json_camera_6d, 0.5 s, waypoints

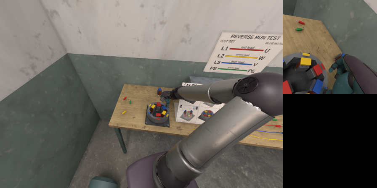R 172 66 807, 3 70 72, -37 -66 65, 30, tips 15 16 124, 15 78 126, 7 44 74, -10 41 66, -22 40 59. Camera 735, 0 -70 -71
{"arm": {"position": [0.172, 0.066, 0.807], "rotation": [-0.928, 0.284, -0.239, -0.370, -0.659, 0.655], "gripper": 0.030, "thumb": [0.015, 0.016, 0.124], "index": [0.015, 0.078, 0.126], "middle": [0.007, 0.044, 0.074], "ring": [-0.010, 0.041, 0.066], "little": [-0.022, 0.040, 0.059]}}

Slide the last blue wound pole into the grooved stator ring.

{"arm": {"position": [0.168, -0.064, 0.947], "rotation": [-0.937, 0.343, -0.059, -0.292, -0.681, 0.671], "gripper": 0.030, "thumb": [0.015, 0.015, 0.124], "index": [0.015, 0.078, 0.126], "middle": [0.007, 0.043, 0.073], "ring": [-0.010, 0.041, 0.066], "little": [-0.021, 0.039, 0.060]}}
